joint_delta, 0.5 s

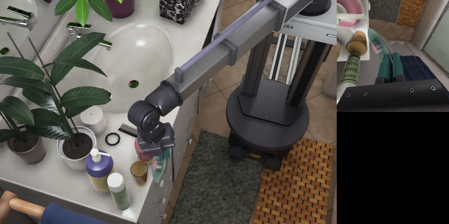R joints 27 189 189 14 -97 132, 743 -305 197, 0 27 -96, -38 89 25, 6. Torso joints 684. Base. Camera 1242 -103 1257, -51 -19 -84, -31 95 -2

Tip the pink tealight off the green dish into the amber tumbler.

R513513513530450504494 B500500500
